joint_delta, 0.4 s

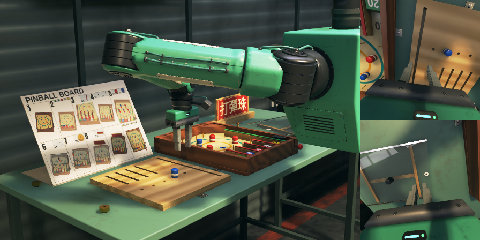R joints 84 72 -86 99 -92 88 -140, 556 -472 99, 0 0 -100, 22 98 0, 14. L joints 102 37 -114 113 92 -70 73, 516 140 69, 1 0 -100, 2 100 0, 39. Torso joints 604. Base. Camera -506 1270 519, 66 -72 -23, -74 -67 -2

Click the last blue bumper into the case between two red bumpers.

R499499500498500499499500 L502626458580448508464500 B500500500
